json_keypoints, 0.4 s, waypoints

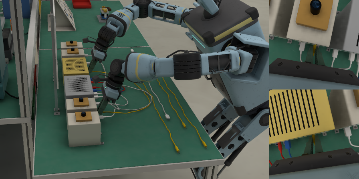R 645 -237 50, 41 0 -91, -1 -100 0, 8. L 643 186 50, 41 1 -91, 0 -100 -1, 8. Base. Camera 816 1594 868, -20 -87 -45, -98 20 5
{"right": {"points": [595.4, -237.0, 159.4, 645.0, -222.9, 50.1, 644.7, -251.0, 49.9]}, "left": {"points": [593.5, 184.0, 159.6, 642.9, 171.5, 50.0, 642.8, 199.7, 50.4]}, "base": [0.0, 0.0, 0.000]}

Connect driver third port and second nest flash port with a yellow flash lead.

{"right": {"points": [596.7, -238.3, 159.0, 646.9, -218.4, 50.2, 646.6, -256.6, 49.8]}, "left": {"points": [594.6, 185.6, 159.2, 644.7, 165.0, 50.0, 644.6, 208.1, 50.3]}, "base": [0.8, 0.0, 0.000]}
